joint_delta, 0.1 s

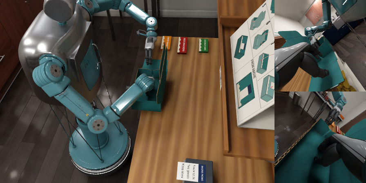R joints 37 12 -39 98 54 -83 -37, 427 -5 876, 1 1 -100, 10 99 2, 27, tips 16 29 123, 21 71 124, 4 71 125. L joints 43 66 -61 100 136 -50 -90, 397 212 903, 4 -44 -90, -8 89 -44, 55, tips 15 -12 124, 22 -82 125, 4 -82 125. Torso joints 330. Base. Camera 622 -919 1977, -18 63 -76, 98 17 -10

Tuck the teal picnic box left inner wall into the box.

R496502497492495502495508t500493502i500501501m500500500 L380565566468659478342499t501501499i499500501m499500500 B500500500
